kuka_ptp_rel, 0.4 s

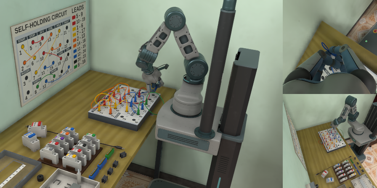R joints 85 -105 22 137 40 37 -77, 302 -276 56, -14 -60 -79, 18 76 -62, 0, tips 0 28 121, 10 0 157, 0 39 159, -11 0 157. Torso joints 597. Base. Camera -162 1314 870, 29 -83 -47, -93 -36 6

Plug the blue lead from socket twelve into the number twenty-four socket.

PTP_REL {A1 -0.22, A2 -0.13, A3 2.52, A4 -0.45, A5 -1.03, A6 -1.38, A7 1.94}
GRIP(0.5)
